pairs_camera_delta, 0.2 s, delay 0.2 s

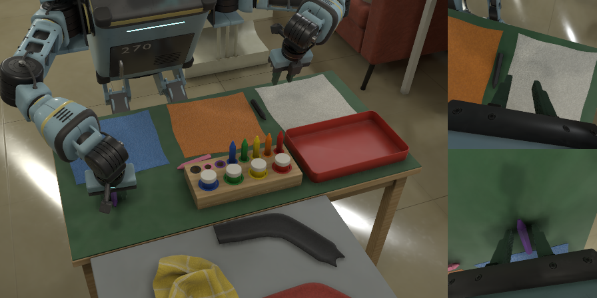R -273 118 1299, -10 48 87, -97 15 -20, 34. L 171 -205 1528, -14 49 86, 94 -22 27, 37. Base. Camera 1731, 1 -75 -67

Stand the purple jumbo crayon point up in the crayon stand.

R: grip=-5 | L: position x=+0 y=+0 z=+0 | base forward=+0 left=+0 turn_left=+0.0
